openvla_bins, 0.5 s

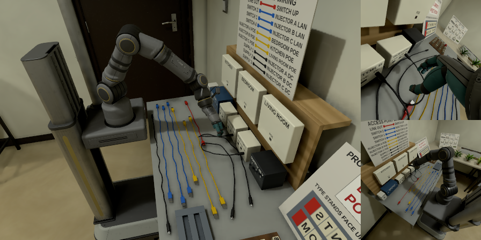R 156 43 960, 22 76 61, 27 55 -79, 42, tips 13 13 105, 20 66 106, 5 68 105. Base. Camera 1455, -7 -81 -58

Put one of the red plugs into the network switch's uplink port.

107 73 211 119 54 76 57 129 137 126 128 120 126 128 121 126 128 128 128
